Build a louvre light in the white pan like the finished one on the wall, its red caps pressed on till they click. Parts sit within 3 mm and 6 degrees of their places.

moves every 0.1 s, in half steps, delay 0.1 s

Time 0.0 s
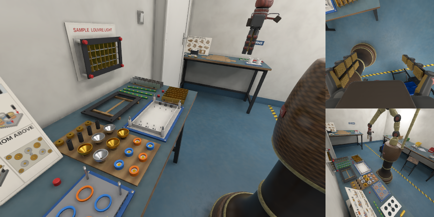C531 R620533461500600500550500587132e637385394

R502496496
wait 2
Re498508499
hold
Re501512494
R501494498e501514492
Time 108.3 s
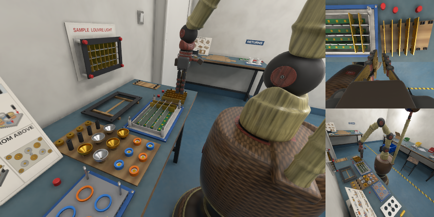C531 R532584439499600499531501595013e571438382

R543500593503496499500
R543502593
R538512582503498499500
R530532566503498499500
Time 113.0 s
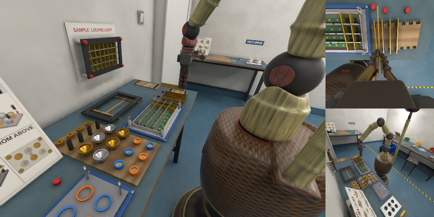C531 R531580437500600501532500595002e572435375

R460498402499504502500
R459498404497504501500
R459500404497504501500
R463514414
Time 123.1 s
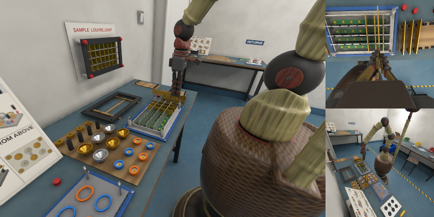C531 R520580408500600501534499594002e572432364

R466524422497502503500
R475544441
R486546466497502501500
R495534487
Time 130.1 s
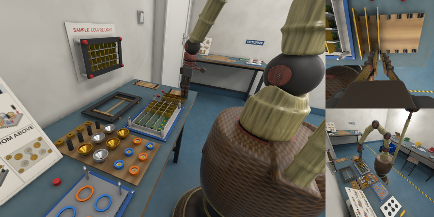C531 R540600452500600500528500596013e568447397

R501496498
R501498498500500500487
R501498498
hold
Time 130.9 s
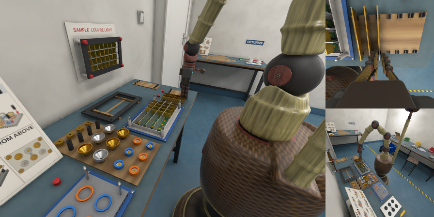C531 R540600452500600500528500596003e568447397

hold
hold
hold
R501494498
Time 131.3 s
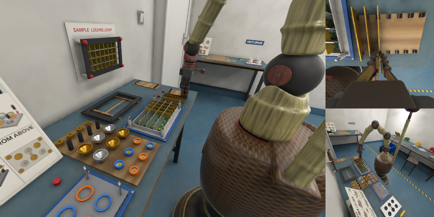C531 R540600452500600500528500596002e568447397

R501484498
R501468498
R499448497
R499430493
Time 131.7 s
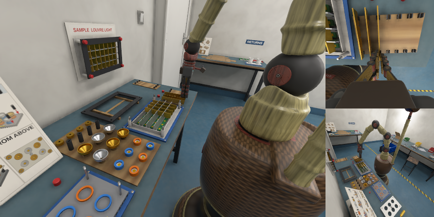C531 R540596452500600500528500596002e570444393

R490422472
R478426449500502500500
R467452425
R459480408497502501500
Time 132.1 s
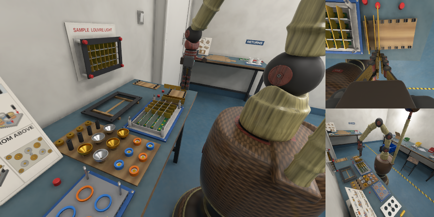C531 R537581445500600501529499596002e573436380

R457496403497504501500
R457498403497504501500
R457500403497504501500
R457498403
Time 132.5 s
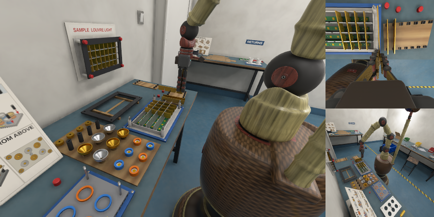C531 R527580425500600501531499595002e573433369

R458498401497502501500
R458498401497504501500
R457500403
R460506406497502503500
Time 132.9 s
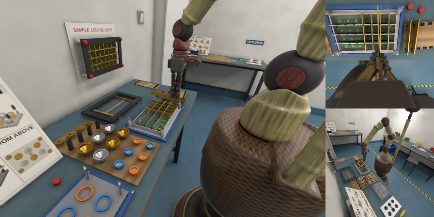C531 R518580404501600501534499594002e572432361

R466524422498502504500
R475542441
R486544466497502501500
R495534487
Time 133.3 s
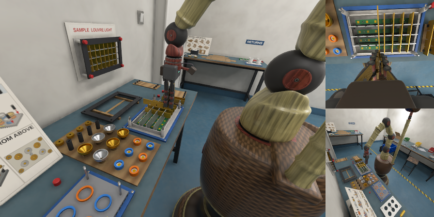C531 R511586388500600501535499594002e566434360

R501518498
hold
hold
hold
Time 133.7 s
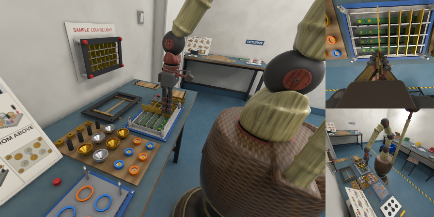C531 R511590388499600500536500593002e565435361

hold
hold
R503498503
hold
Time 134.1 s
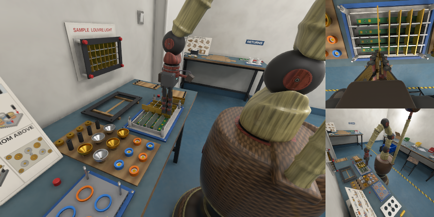C531 R511590388500600500535500593002e564435361

hold
hold
R503502499
R504508500
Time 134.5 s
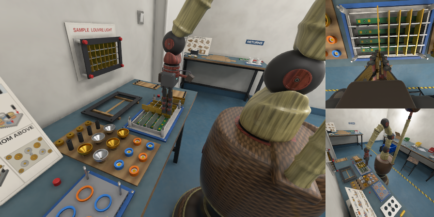C531 R511591388500600500536500593002e564435361

R504514502
R502516501
R502516501
R502518501
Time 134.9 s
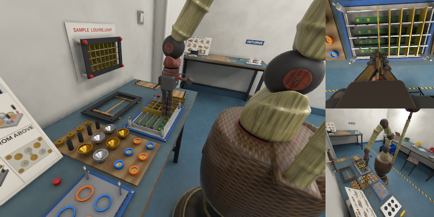C531 R511594388500600500535500593002e561437363

R502518501
R502516501
R502508501
hold
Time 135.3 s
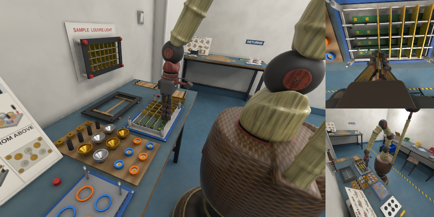C531 R511598388500600500535500593002e558439364

hold
hold
R504498500498500499510
R504498500498500499507
hold
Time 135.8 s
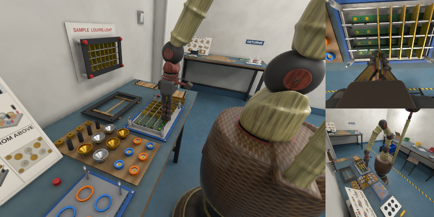C531 R511598388500600499535501594002e558439364

R502498501
hold
R502496501
R502494501
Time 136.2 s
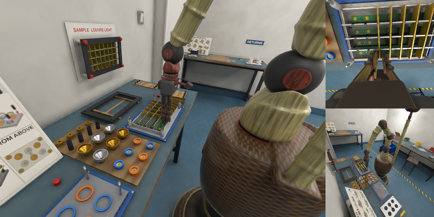C531 R511598388500600499535501593013e558439364

R502484501
R504470502
R504448506
R509434515
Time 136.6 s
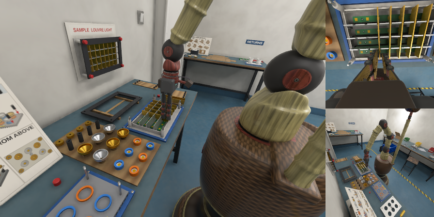C531 R511594388500600499535501593013e563436362

R523444543500498500500
R536462572500496500500
R542482590500496500500
R544494593
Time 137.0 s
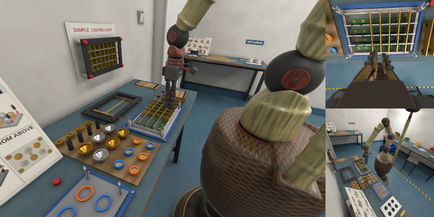C531 R516584399499600499534501594013e570433363

R546500594503496499500
R548498595503496499500
R548498595503496499500
R546498594503496499500
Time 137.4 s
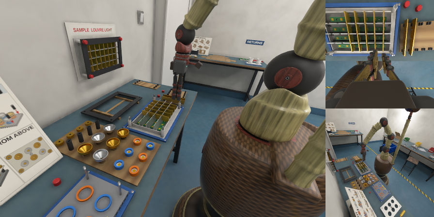C531 R526584419499600499531501595013e571434372

R546500594503496499500
R545504592
R539522576503498499500
R530540557
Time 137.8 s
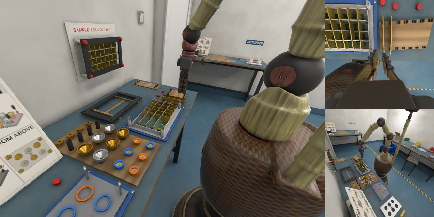C531 R535584439499600499529501596013e572437383

R517544531503498499500
R507534514
R502516501
hold
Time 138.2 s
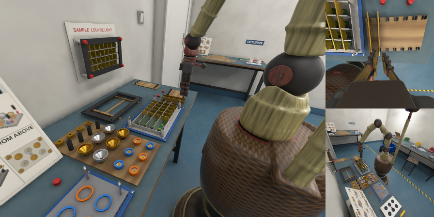C531 R538593445499600500528501596013e570441389

hold
hold
hold
hold
R502498496
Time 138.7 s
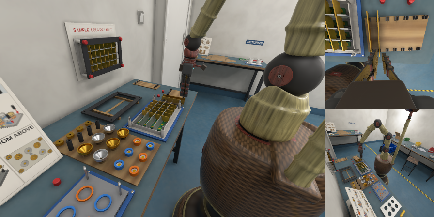C531 R538593445499600500528500596013e570441389

hold
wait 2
R499510497
R499524497
R501530498
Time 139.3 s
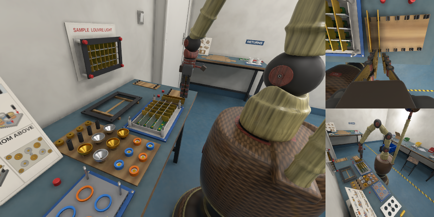C531 R538596445499600500528500596013e569443391

R500526500
R501514498
hold
R501496498
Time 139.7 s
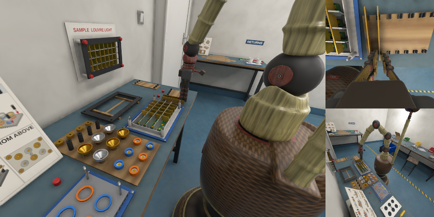C531 R538600445499600500528500596013e567445393

R502496496500500500487
hold
hold
hold
hold
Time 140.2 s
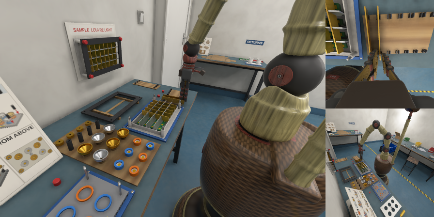C531 R538600445499600500528500596008e567445393

hold
hold
hold
R501496498
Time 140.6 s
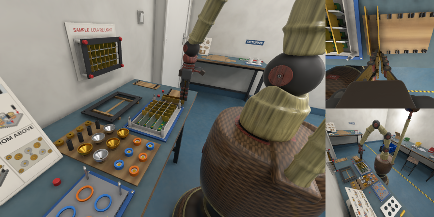C531 R538600445499600500528500596002e567445393

R501484498
R501468498
R501448498
R499432493
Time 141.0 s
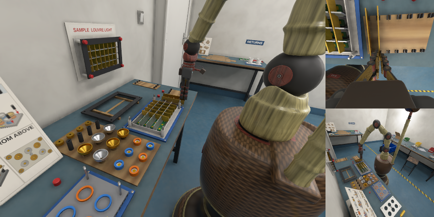C531 R538596445499600500528500596002e569442389

R488422473
R477428448500502500500
R465452424
R459480408498502499500
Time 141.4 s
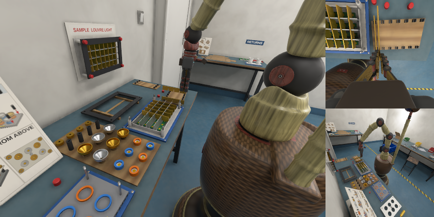C531 R534581438499600501529499596002e573434376

R457496403497504501500
R455498402497504501500
R458498401497504501500
R457498403
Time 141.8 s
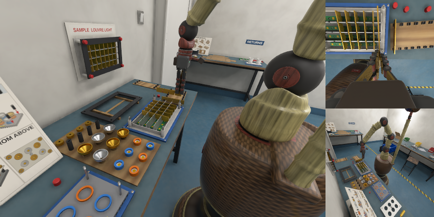C531 R525580417500600501531499595002e573432366

R457500403497504503500
R457500403
R457500403497502501500
R458504406497504501500
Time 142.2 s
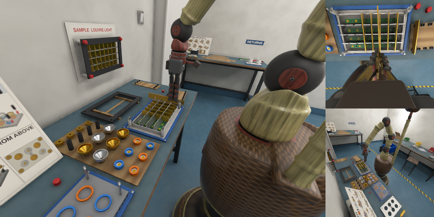C531 R516580396500600501533499594002e572431359

R465524419
R473542441
R484544467
R495534487
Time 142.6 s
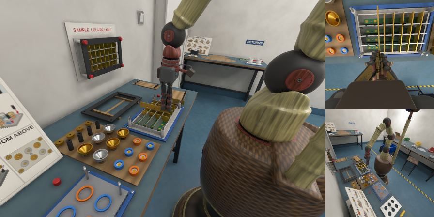C531 R508586381500600500535500594002e565434358

R502518496
R504504500
hold
hold
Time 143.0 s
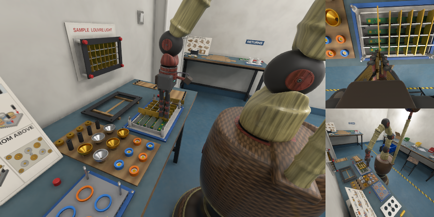C531 R508590380499600500535501594002e564435358

hold
hold
R503498503
hold
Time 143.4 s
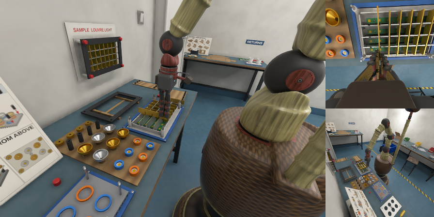C531 R508590380499600500535501594002e564435358

hold
hold
R503502499
R504508500500502500500
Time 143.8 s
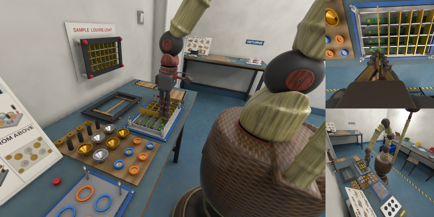C531 R508590380499600500535501594002e563435358

R504512502
R501514503
R502518501
R502520501
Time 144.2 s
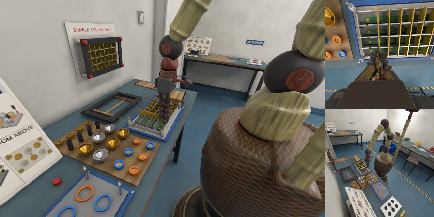C531 R508594380500600500536501593002e560437360

R503518499
R502516501
R502508501
hold
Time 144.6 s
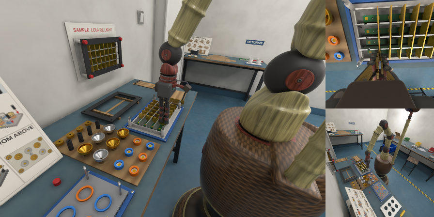C531 R508598380499600500536501593002e557439361

hold
R502498501500500500510
R502498501500500500507
hold
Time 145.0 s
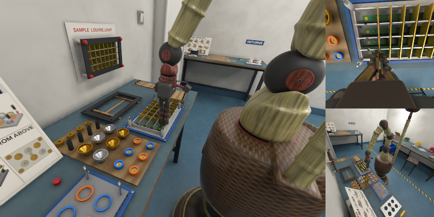C531 R508598380499600500536500593002e557439361

hold
hold
hold
R502494501
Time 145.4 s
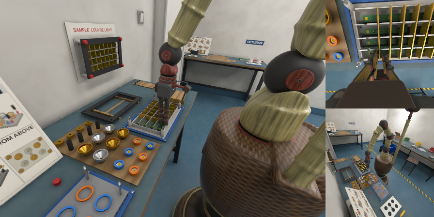C531 R508598380500600500536500593013e557439361

R502482501
R504468502
R507448505
R511436516
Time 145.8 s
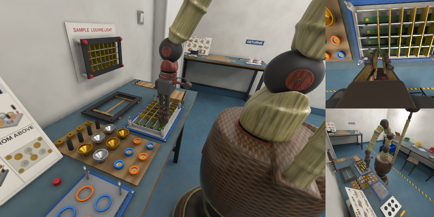C531 R508592381499600500536500593013e562436359

R522444544500498500500
R536464572500496500500
R544482589500496500500
R548494595
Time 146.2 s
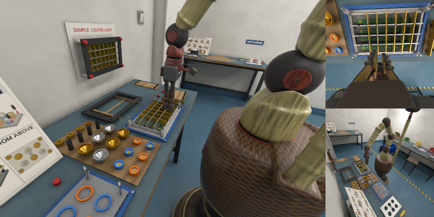C531 R515584394498600499534501594013e570432361

R548500595501496498500
R549500593
R549498593503496499500
R548498595503496499500
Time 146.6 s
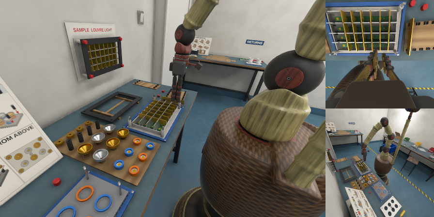C531 R525584414498600499531502595013e572433368

R548500595503496499500
R545504592503496499500
R538522578
R531540559503498497500
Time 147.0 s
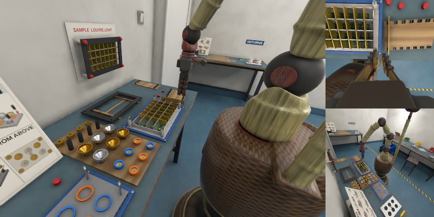C531 R534586433498600499529501596013e572436379

R519542532
R508532512
R503518499
hold
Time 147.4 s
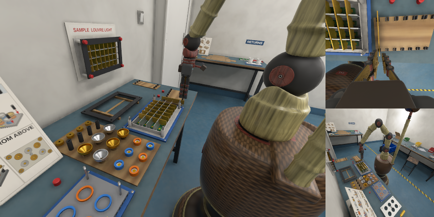C531 R536593438499600500528500596013e569440385

hold
hold
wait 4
R502496496
hold
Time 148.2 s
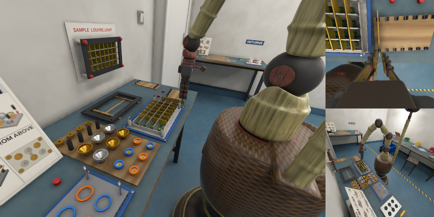C531 R536593438500600500528500596013e569440385

hold
hold
R500504500
R500512500
R501522498499498502500
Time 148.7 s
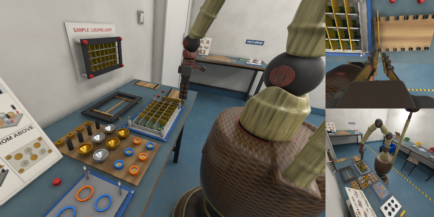C531 R536594438500600500528500596013e569441386

R501524498
R501522498500500500500
R501516498
hold
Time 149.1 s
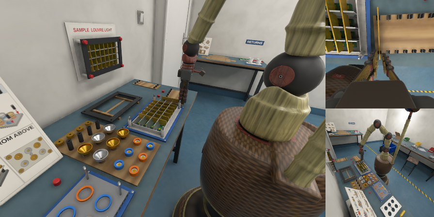C531 R536600438499600500528500596013e567443389

hold
R501496498500500500487
hold
hold
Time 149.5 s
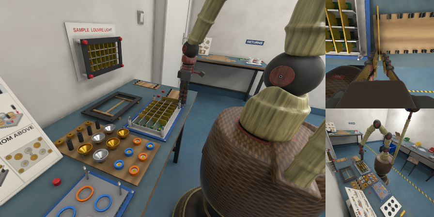C531 R536600438499600500528501596013e567444390

hold
hold
hold
hold
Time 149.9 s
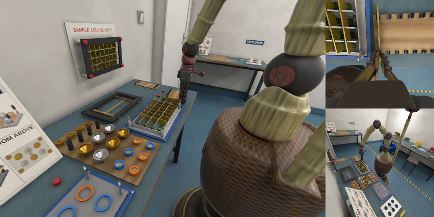C531 R536600438499600500528501596002e567444389

hold
hold
hold
R501494498
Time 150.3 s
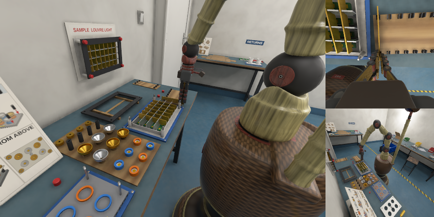C531 R536600438499600500528501596002e566444389

R501484498
R501468498
R501448498
R499432493
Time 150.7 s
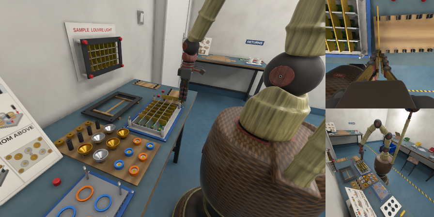C531 R536594438499600500528500596002e569440386

R490422474
R477428447500502500500
R465452424
R458480410498504499500
